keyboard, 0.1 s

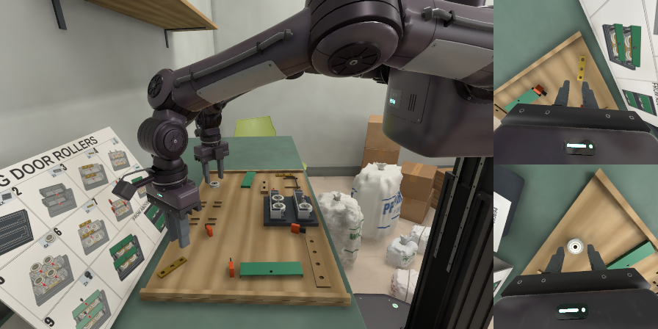R -126 357 804, 0 100 0, 75 0 66, 45. L -149 319 424, 0 100 0, -76 0 64, 24. Base. Camera 1221, -1 36 93, 100 4 0

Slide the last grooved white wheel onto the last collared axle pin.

R> f5
